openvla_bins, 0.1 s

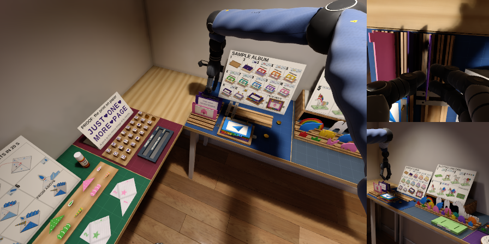R 159 -194 1019, 0 66 75, 41 -69 60, 5, tips 0 -15 176, 15 13 178, -15 12 178. Base. Camera 1581, 0 -66 -75

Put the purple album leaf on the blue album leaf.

129 131 131 128 128 128 10 128 128 128 128 128 128 128 128 128 128 128 128
